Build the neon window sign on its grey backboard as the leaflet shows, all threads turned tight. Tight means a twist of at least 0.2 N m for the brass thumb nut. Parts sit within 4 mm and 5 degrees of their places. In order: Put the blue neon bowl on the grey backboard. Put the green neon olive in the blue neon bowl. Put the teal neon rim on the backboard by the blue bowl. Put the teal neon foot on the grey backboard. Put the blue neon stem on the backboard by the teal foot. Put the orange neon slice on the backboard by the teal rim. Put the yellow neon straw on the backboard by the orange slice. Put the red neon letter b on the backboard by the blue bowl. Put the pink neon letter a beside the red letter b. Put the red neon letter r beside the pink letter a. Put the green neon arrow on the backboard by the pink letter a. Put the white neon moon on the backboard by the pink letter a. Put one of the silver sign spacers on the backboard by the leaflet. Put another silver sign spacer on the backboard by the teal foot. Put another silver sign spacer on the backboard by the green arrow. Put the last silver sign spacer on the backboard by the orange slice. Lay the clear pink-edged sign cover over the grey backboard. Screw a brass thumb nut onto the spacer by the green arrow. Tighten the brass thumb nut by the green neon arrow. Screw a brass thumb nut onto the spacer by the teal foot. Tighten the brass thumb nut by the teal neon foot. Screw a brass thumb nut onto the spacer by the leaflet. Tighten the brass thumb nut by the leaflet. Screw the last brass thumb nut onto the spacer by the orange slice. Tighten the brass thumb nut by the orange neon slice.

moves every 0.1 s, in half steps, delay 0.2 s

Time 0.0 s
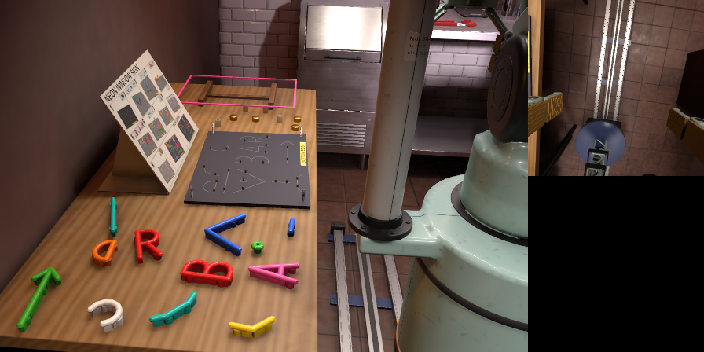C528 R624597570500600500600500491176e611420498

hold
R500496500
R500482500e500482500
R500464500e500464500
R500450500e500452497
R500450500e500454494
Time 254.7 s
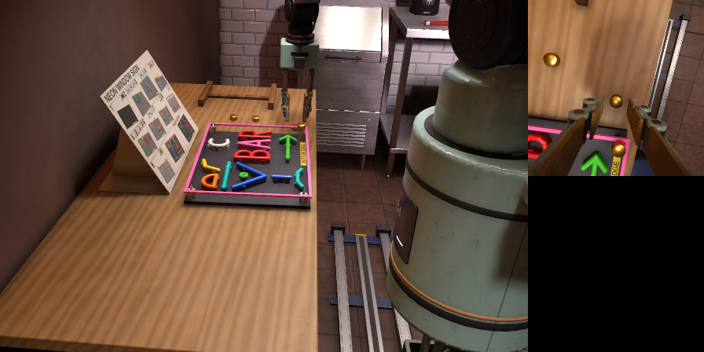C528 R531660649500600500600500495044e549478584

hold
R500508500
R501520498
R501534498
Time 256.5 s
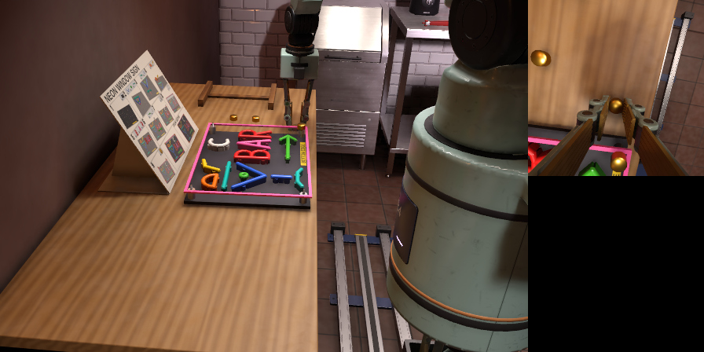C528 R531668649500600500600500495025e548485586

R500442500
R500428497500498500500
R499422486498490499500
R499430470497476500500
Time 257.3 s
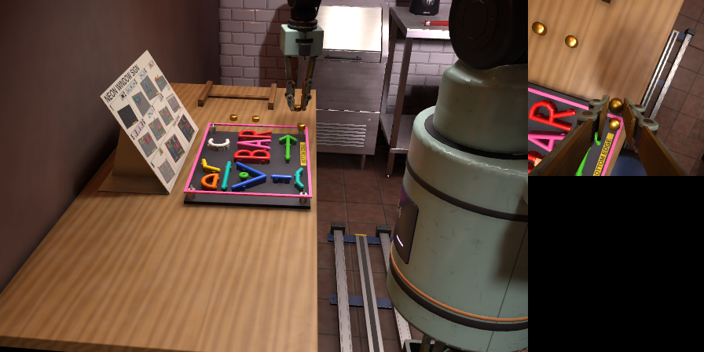C528 R531647640500600501598500519025e550465578

R501500405496424499500
R498500405494424498500
R498500405494424498500
R499500406496426499500
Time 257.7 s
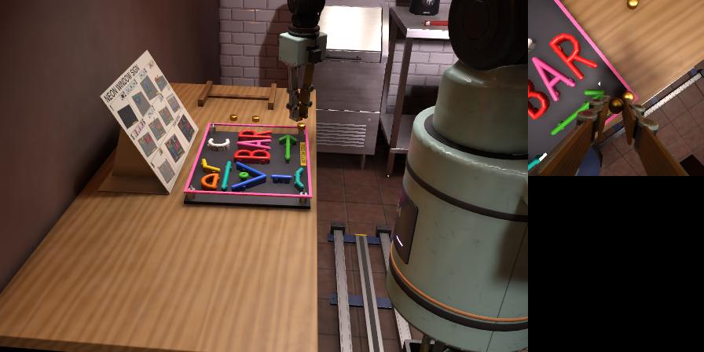C528 R530647618500600502567499574025e546455571

R499500406496426499500
R498500405496424499500
R498500405496424499500
R501500405497424500500
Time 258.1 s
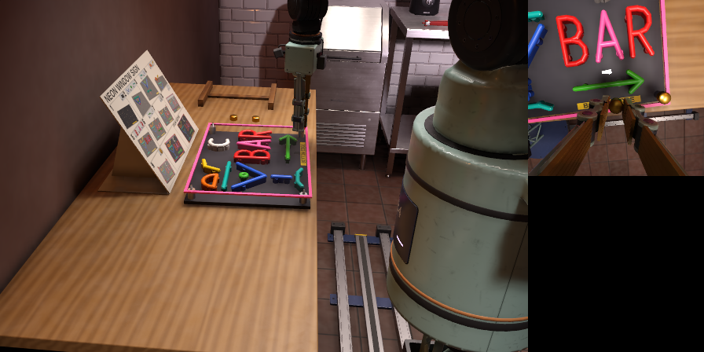C528 R530647598500600502517498598025e542449566

R499502406497426500500
R499500409497428497500
R499500428497442497500
R499500443497454497500
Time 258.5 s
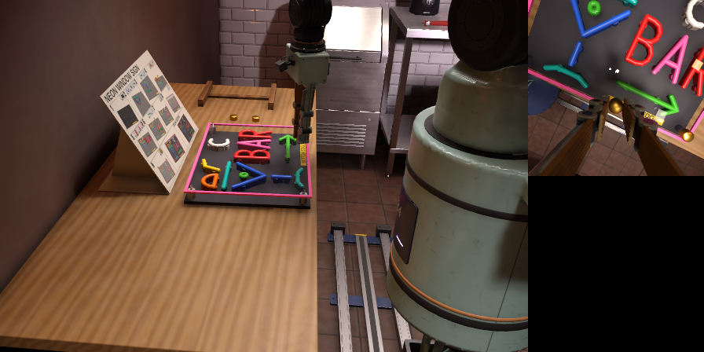C528 R530648580499600502469498595025e538447562

R501502453496462499500
R501502448498460499500
R498502432500446500500
R500502412498432499500
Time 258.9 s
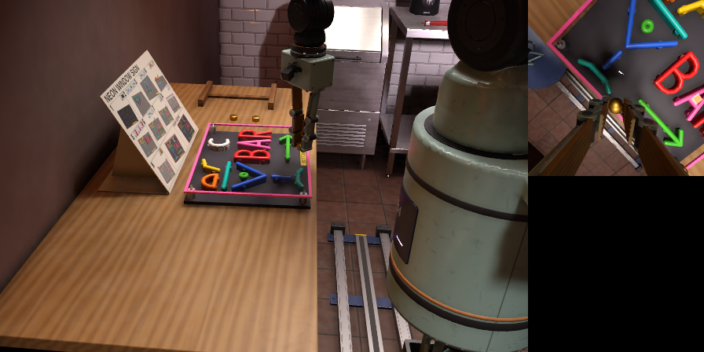C528 R529647568500600500438499579025e534445560

R499502404498426499500
R499500404498424499500
R499500406497424500500
R497502410497426500500
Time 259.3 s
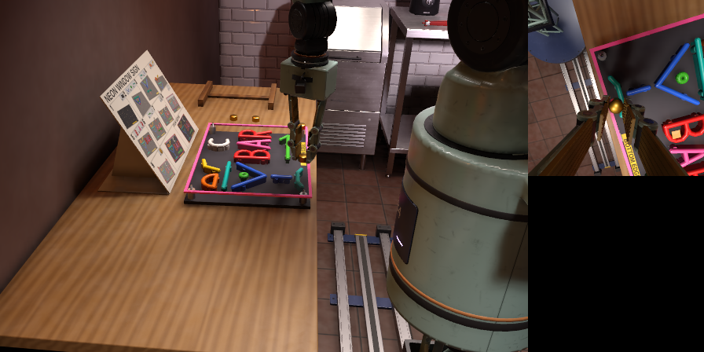C528 R529648550500600501408499540025e527445556

R497506418496434499500
R498512432496446499500
R500522460497468500500
R500530484497488500500
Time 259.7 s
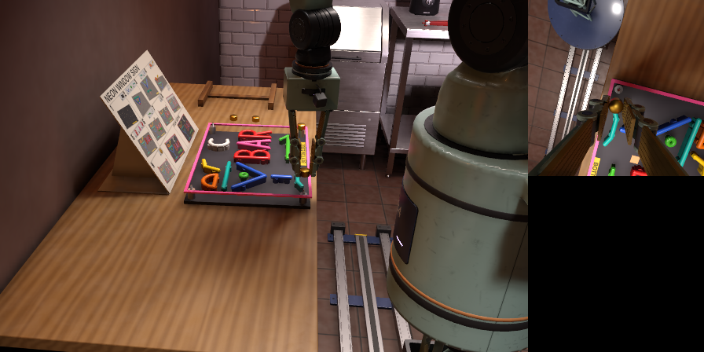C528 R528649530500600501401501485025e513449551

R500526497497498500500
R500514500
hold
hold
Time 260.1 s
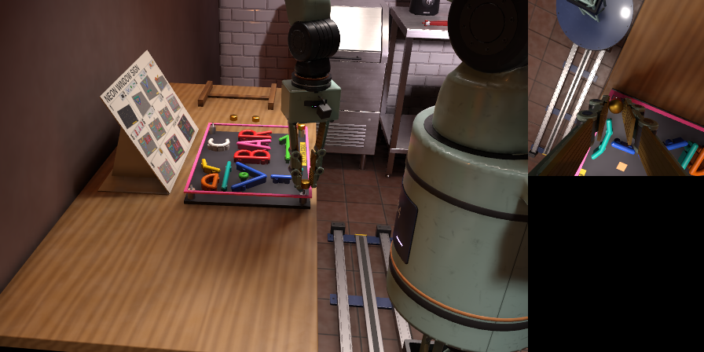C528 R528654528500600500402500479025e511455553

R499500502
hold
hold
hold
hold
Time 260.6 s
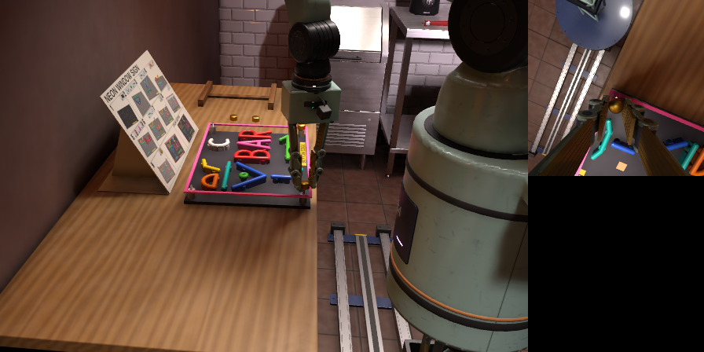C528 R528654528500600500402500479025e511455554

R500502500
R500506500
R500510500
R500510500
R500508500
hold
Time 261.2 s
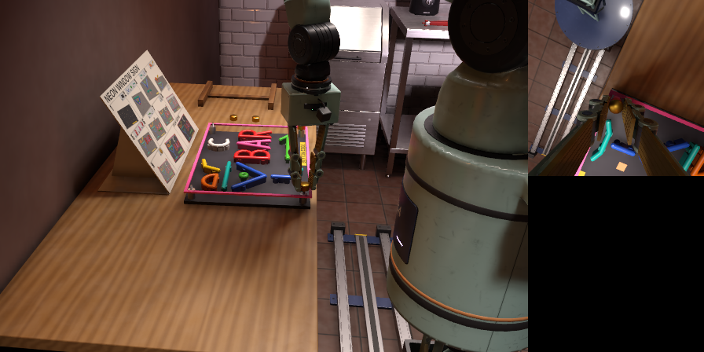C528 R528656528500600500402500479025e510458555

R500504500
R500506500
hold
hold
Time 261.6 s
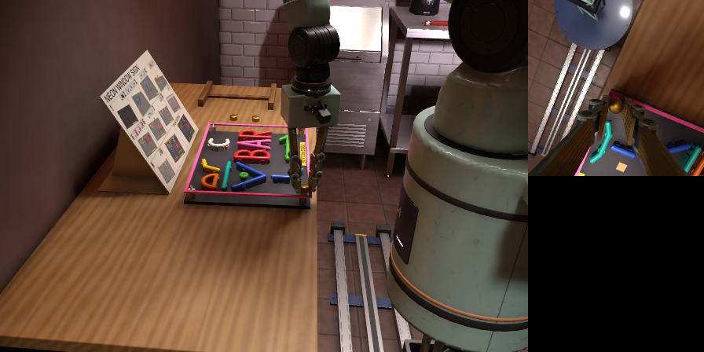C528 R528657528500600500402500479026e509459555

R500502500500534500500
R500502500500568500500
R500502500500582500500
R500502500500584500500
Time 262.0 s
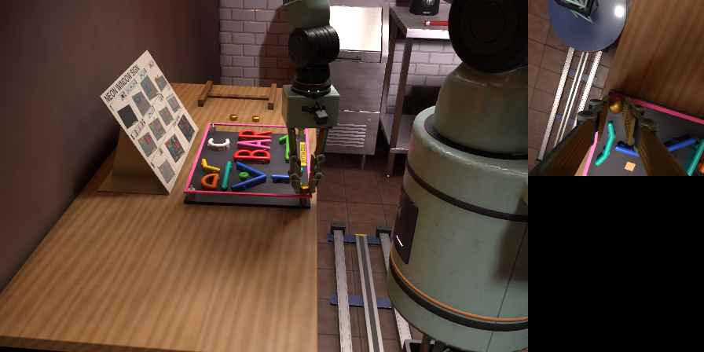C528 R528657528500600500400500496025e509459555

R500502500500586500500
R500502500500586500500
R500502500500584500500
R500502500500584500500
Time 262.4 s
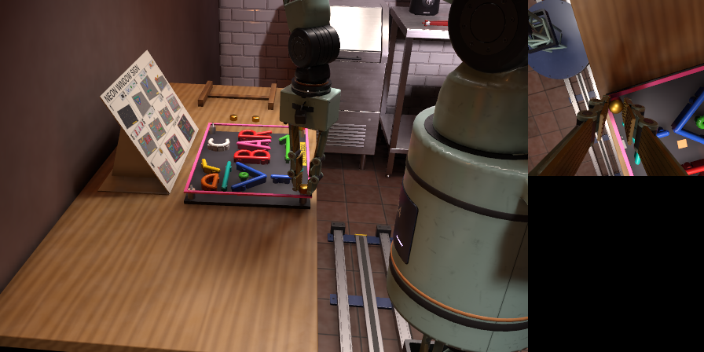C528 R528657528500600500421500562025e510459556

R500502500500584500500
R499502502500584500500
R499502502500584500500
R499502502500584500500
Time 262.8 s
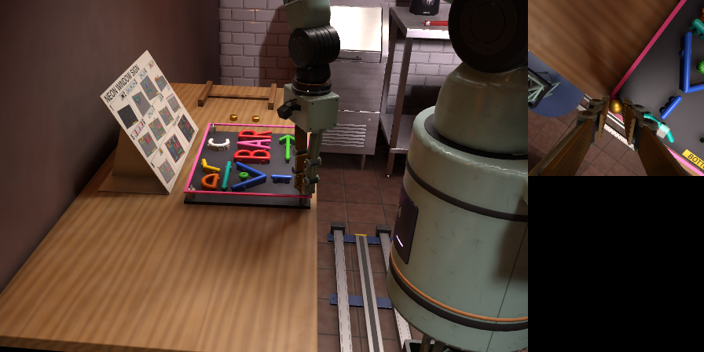C528 R528657528500600500464500593025e510459556

R499502502500584500500
R499502502500586500500
R499502502500584500500
R499502502500584500500
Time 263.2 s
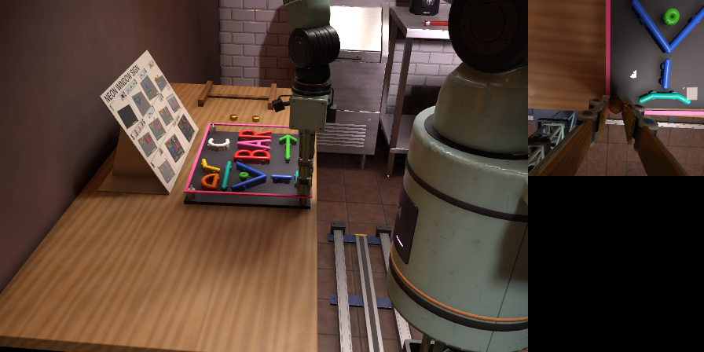C528 R528657528500600500525500597025e509459555

R499502502500586500500
R499502502500584500500
R499502502500584500500
R500502503500584500500
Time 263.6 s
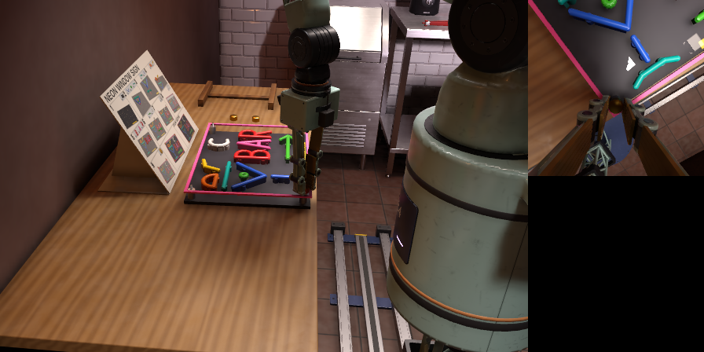C528 R528657528500600500582500557025e509459555

R500500503502584501500
R500500503502584501500
R500500503500586500500
R500500503500586500500
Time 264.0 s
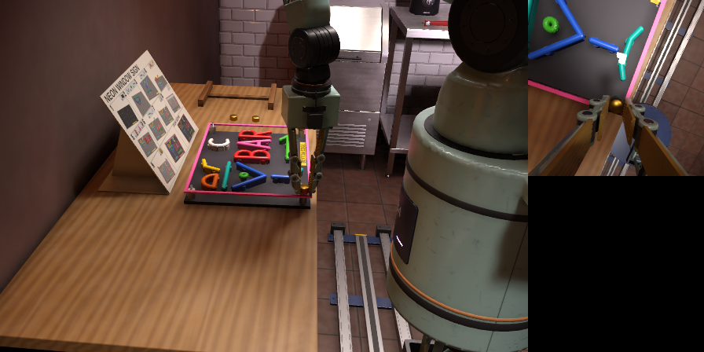C528 R528657528500600500600500507025e509459556

R500500503500584500500
R502500501503584500500
R502500501500584500500
R500500500500584500500
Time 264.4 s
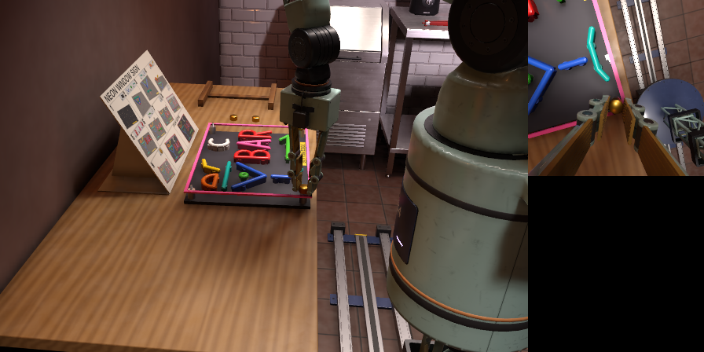C528 R528657528500600500585500447025e510459556

R500500503500584500500
R500500500501584498500
R499500502500584500500
R499500502500584500500
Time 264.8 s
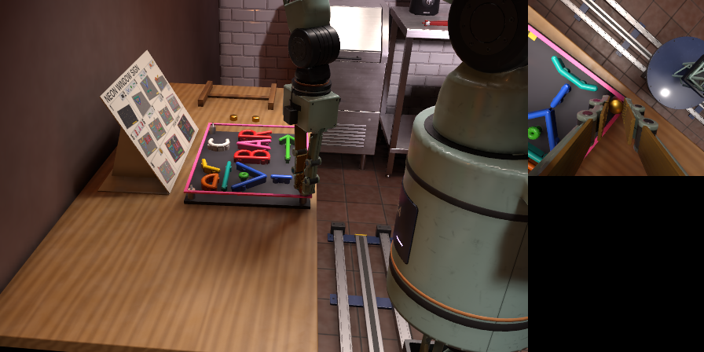C528 R528657528500600500538500407025e510459556

R500500503502584501500
R500500500502584501500
R500500503500584500500
R499500502500582500510
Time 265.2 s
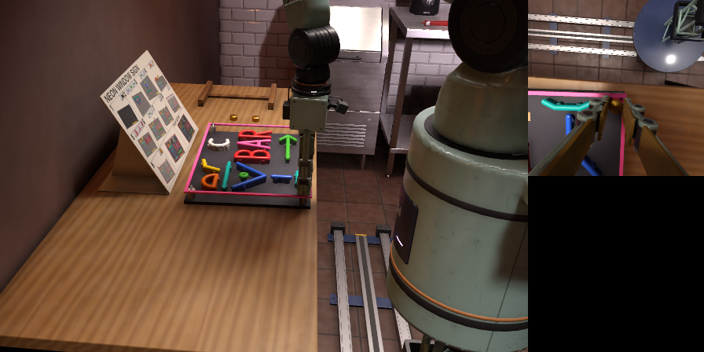C528 R528657528500600500476500403025e509459556

R499500502500562500509
R499500502500528500500
R502500501500506500500
R501500498
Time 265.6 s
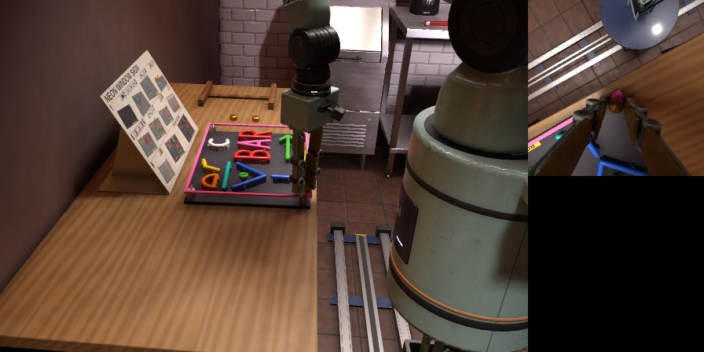C528 R528657528500600500432500427035e509459556

hold
hold
hold
hold
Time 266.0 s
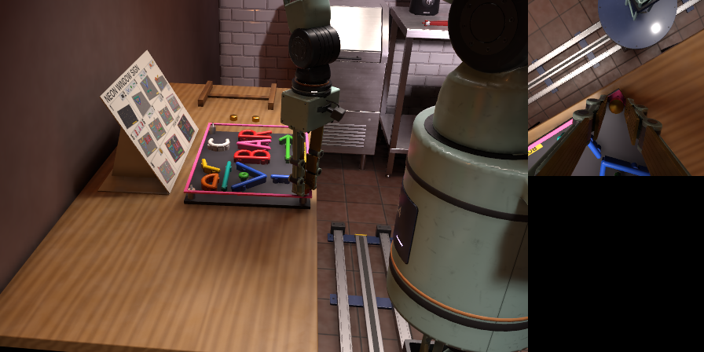C528 R528657528500600500431500427035e510459556

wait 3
R501500498500466500500
R501500498500432500500
R500500500500418500500
R499500502501418498500
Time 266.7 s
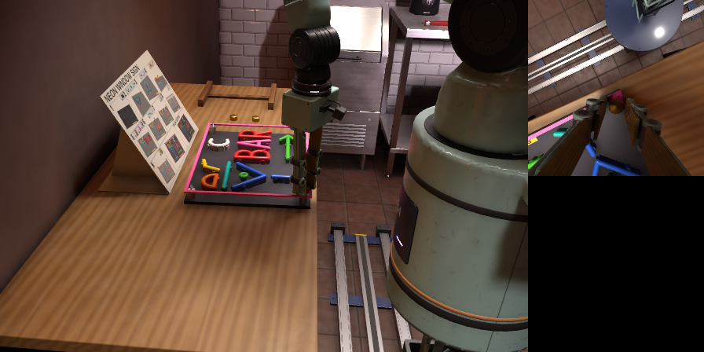C528 R528657528500600500444500417035e510459556

R500500500501418498500
R500500500500418500500
R500500500500420500500
R500500500500420500500
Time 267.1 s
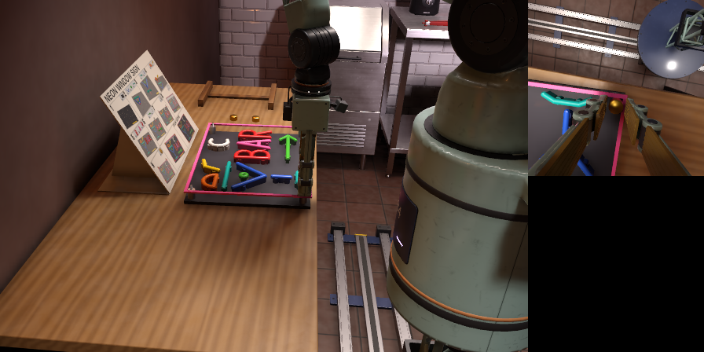C528 R528657528500600500503500400035e509459555

R500500500500420500500
R502500501500418500500
R500500500500418500500
R498500499501420498500
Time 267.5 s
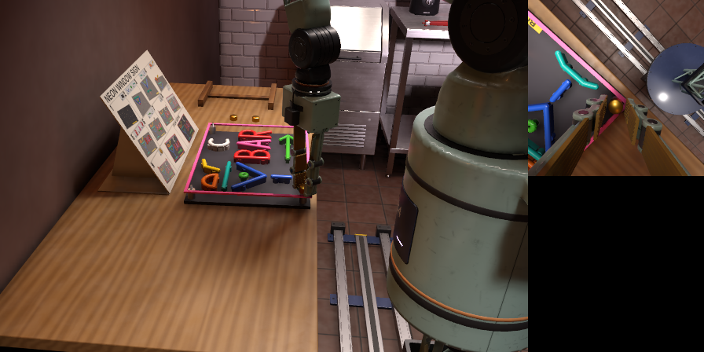C528 R529657528500600500565500424035e510459556

R500500500501420498500
R500500500500418500500
R502500501500418500500
R500500500500420500500
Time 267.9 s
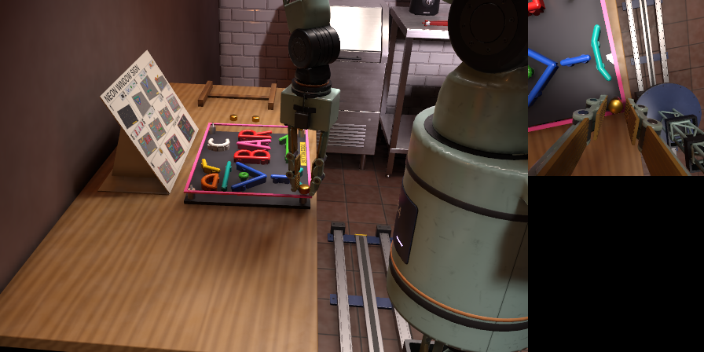C528 R528657528500600500595500468035e509459556

R498500499501420498500
R500500500501418498500
R500500500500418500500
R500500500500420500500
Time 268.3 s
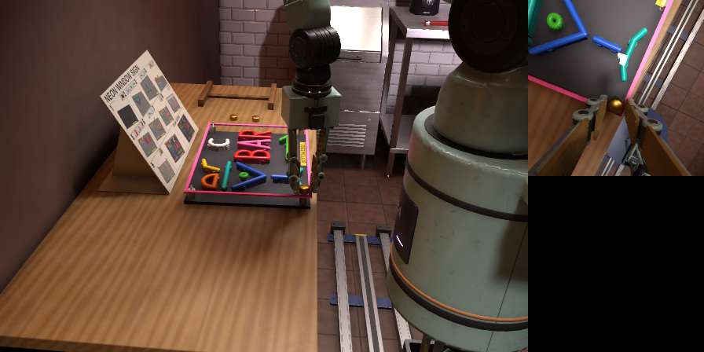C528 R528657528500600501594500535035e509459556

R500500500500420500500
R500500500501418498500
R502500501501418498500
R500500500500420500500
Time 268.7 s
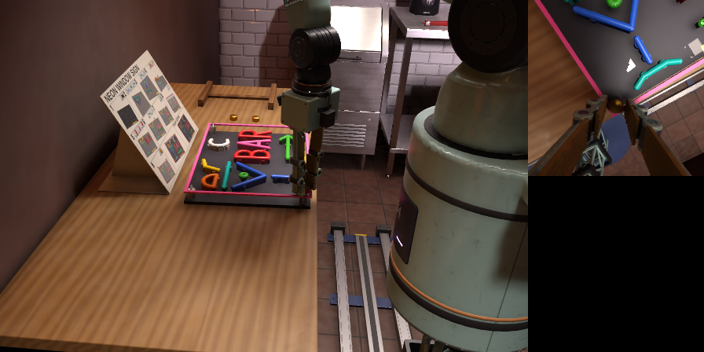C528 R528657528500600500563500578035e510459556

R500500500500420500500
R500500500500420500500
R498500499501418498500
R499500502501418498500
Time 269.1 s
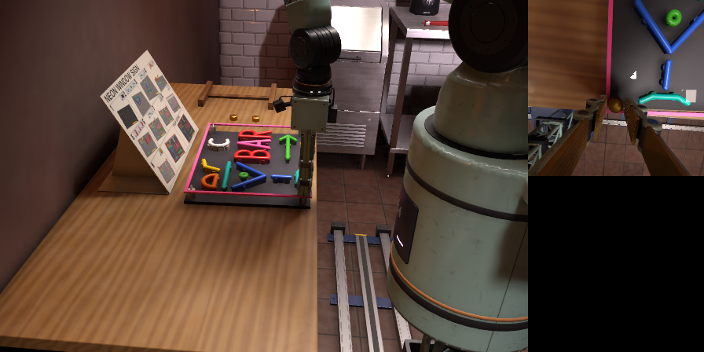C528 R529657528499600500507500600035e510459556

R500500500500420500500
R500500500500420500500
R500500500500418500500
R500500500501418498500
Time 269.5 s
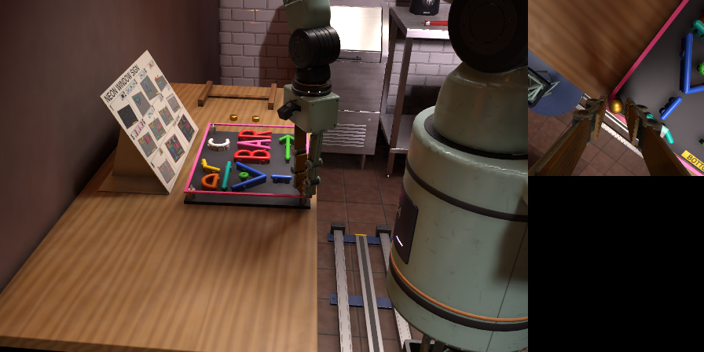C528 R528657528500600500443500582035e509459556

R502500501501420498500
R500500500500420500500
R500500500500418500500
R500500500500418500500
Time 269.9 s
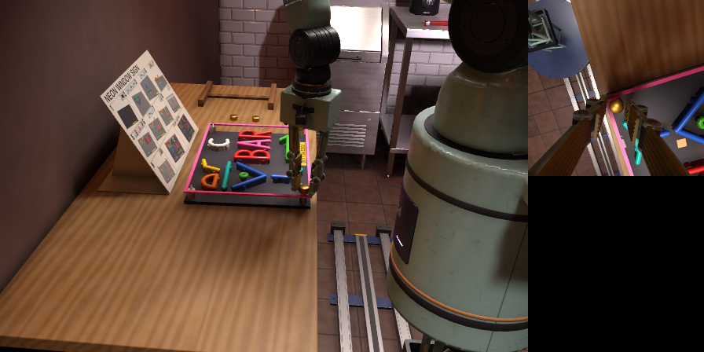C528 R528657528500600500406500534035e509459556

R500500500500420500500
R500500500500430500500
R500500500500460500500
R500500500501486498500
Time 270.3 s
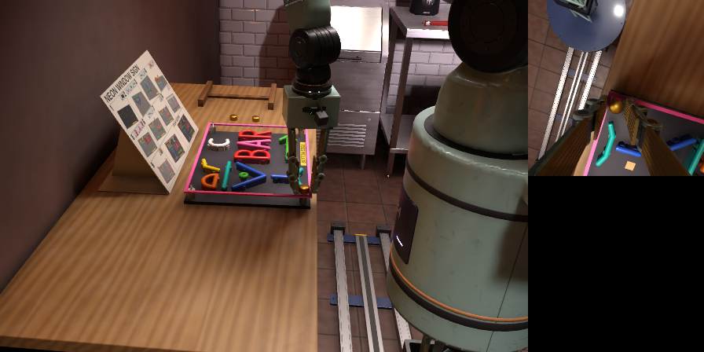C528 R528657528500600500402500483035e510459556

R500500500
R500500500500502500478
R500500500
hold
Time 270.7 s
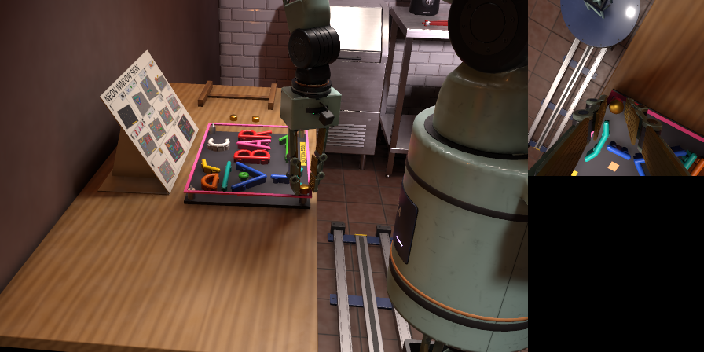C528 R528657528500600501404500471035e509459556

hold
hold
hold
hold
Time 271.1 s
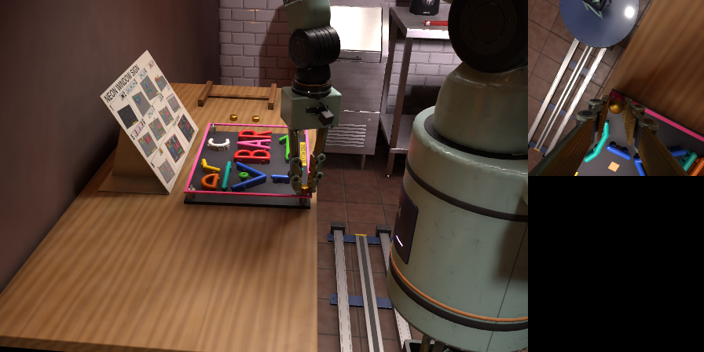C528 R528657528500600500404500471026e509459556

hold
R500500500500534500500
R500500500500568500500
R502500501500580500500
R502500501500580500500
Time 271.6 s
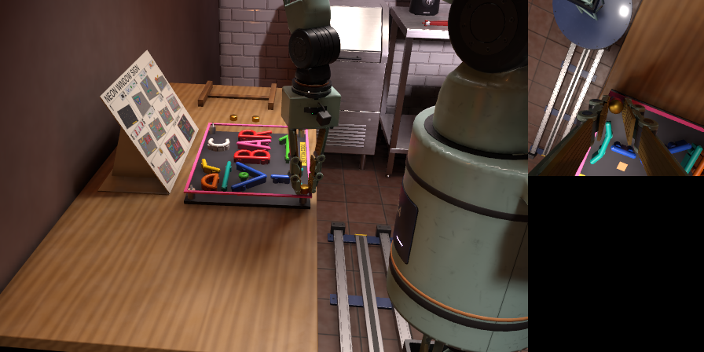C528 R528657528500600500401500488026e509459556

R502500501500582500500
R500498500500582500500
R500498500500582500500
R502498501500580500500
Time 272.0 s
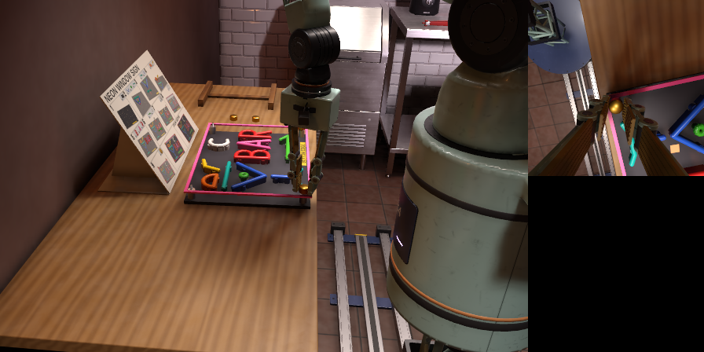C528 R528657528500600500412500547026e509459556

R502498501500580500500
R502498501500582500500
R500498500500582500500
R500498500500580500500
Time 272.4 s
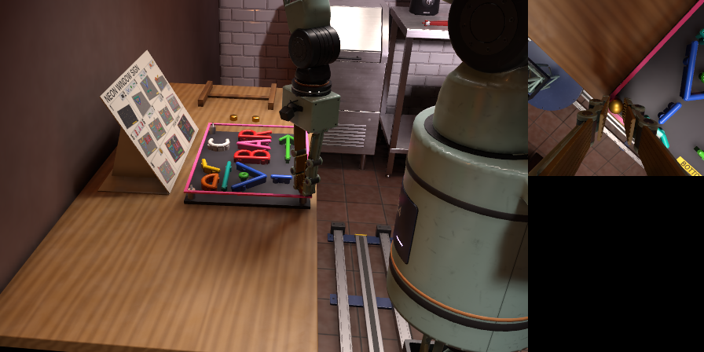C528 R528657528500600500461500592026e509459556

R500498500500582500500
R502498501500582500500
R502498501500580500500
R502498501500580500500
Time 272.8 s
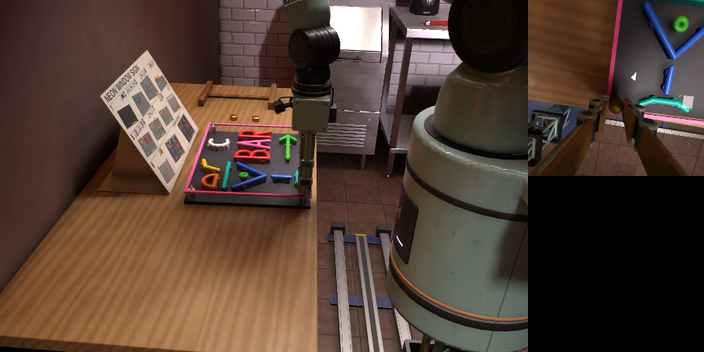C528 R528657528500600500514500599026e509459556

R500498500500582500500
R500498500500582500500
R500498500500580500500
R502498501500580500500
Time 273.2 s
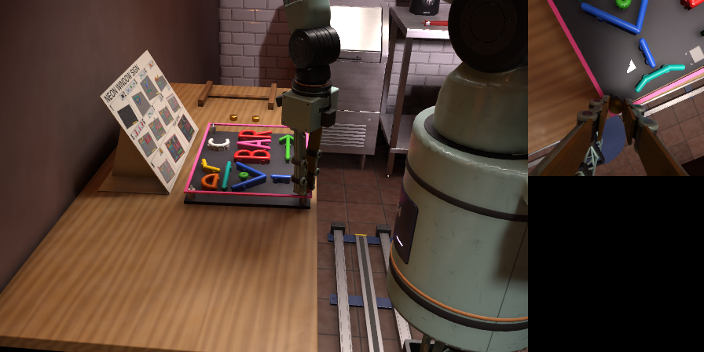C528 R528657528500600500568500573026e509460556

R502498501500582500500
R502498501500582500500
R502498501500580500500
R500498500500580500500
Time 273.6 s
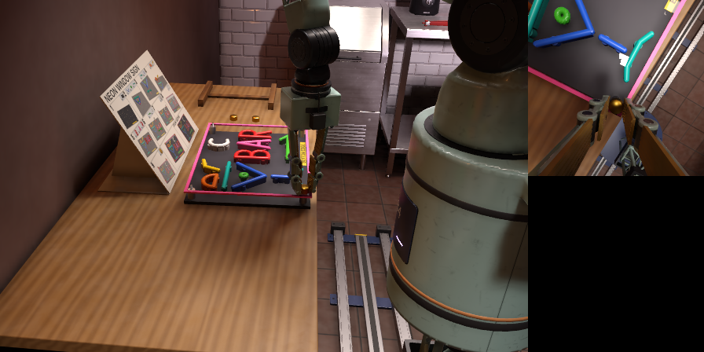C528 R528657528500600500598500521026e509460555

R500498500500582500500
R502498501500582500500
R502498501500582500500
R502498501500582500500
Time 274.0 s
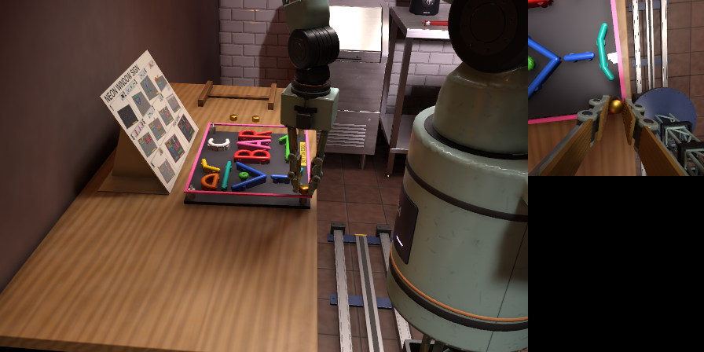C528 R528657528500600500589500455026e509459556

R500498500500582500500
R500498500500580500500
R500498500501580498500
R502498501501580498500
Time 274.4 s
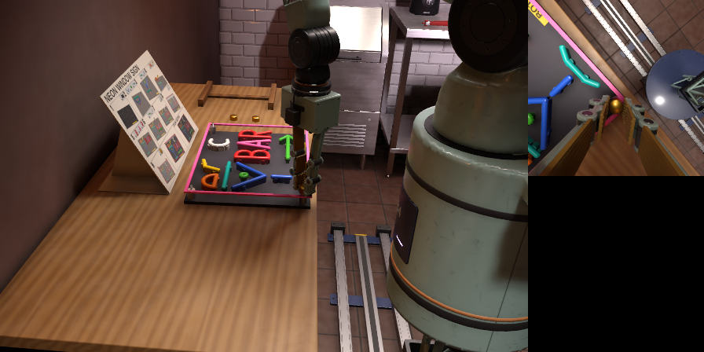C528 R528657528500600500554500416026e510459556

R500498500502582501500
R502498501502582501500
R502498501500580500500
R502498501498580499500
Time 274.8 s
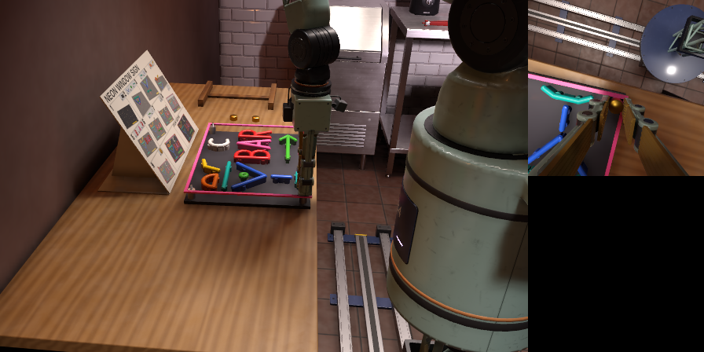C528 R528657528499600500496500400026e509460556

R500498500500580500500
R500498500500572500510
R500498500500542500509
hold
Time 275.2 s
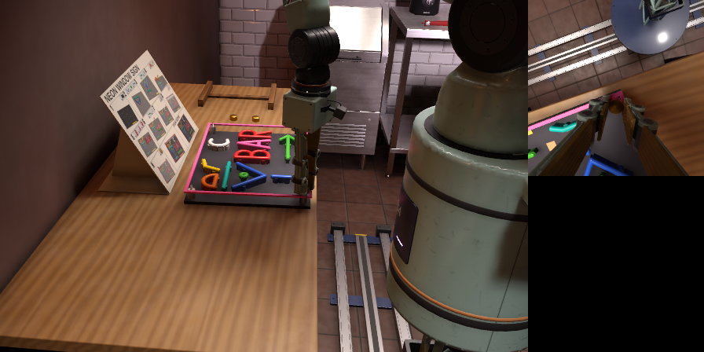C528 R528657528500600500440500420026e509460556

hold
hold
hold
R500500500500466500500
R500500500500432500500
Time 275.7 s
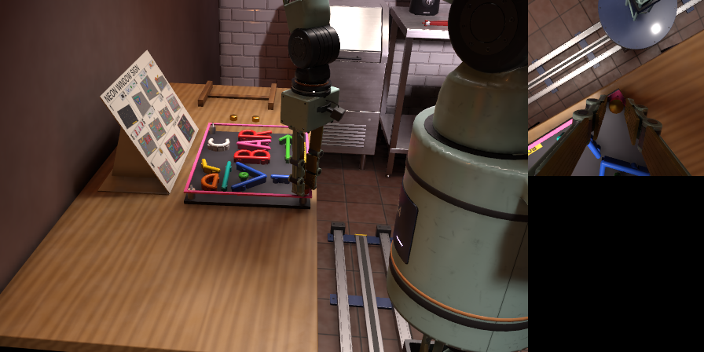C528 R528657528500600500431500427035e509459556

R500500500500418500500
R500500500500418500500
R500500500500418500500
R500500500500420500500
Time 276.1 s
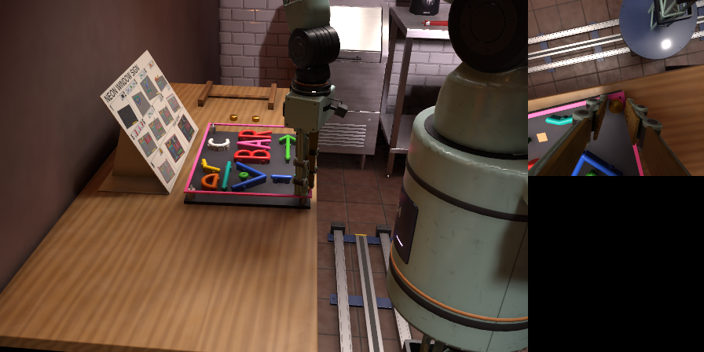C528 R528657528500600500465500406035e509459556

R500500500500420500500
R500500500500418500500
R500500500500418500500
R500500500501420498500
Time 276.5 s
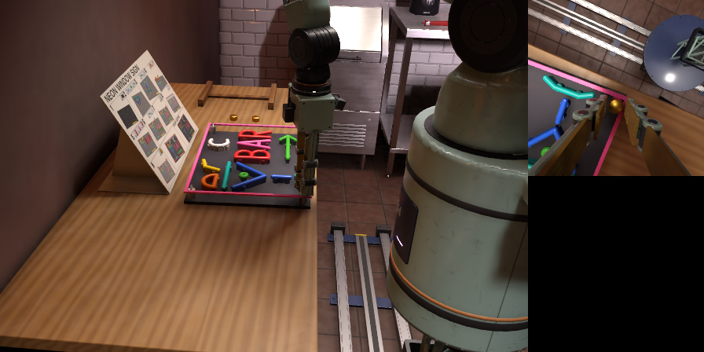C528 R528657528500600500525500403035e510459556

R500500500501420498500
R500500500500418500500
R502500501500418500500
R502500501500418500500
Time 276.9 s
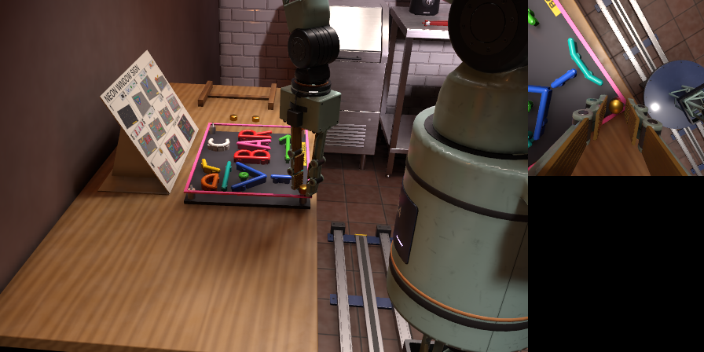C528 R528657528500600500576500435035e509459555

R500500500500420500500
R500500500500420500500
R500500500500418500500
R498500499501418498500
